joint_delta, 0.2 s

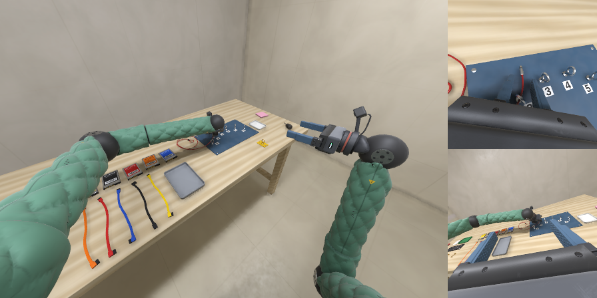R joints 17 14 19 144 -108 83 -6, 583 -242 309, 66 74 -8, 73 -67 -12, 110. L joints 77 27 -89 86 -145 75 82, 993 88 30, 67 18 -72, 26 -97 0, 34. Torso joints 602. Camera 149 0 572, 78 1 -63, 1 -100 0

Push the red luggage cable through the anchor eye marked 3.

L500500500500499499500500
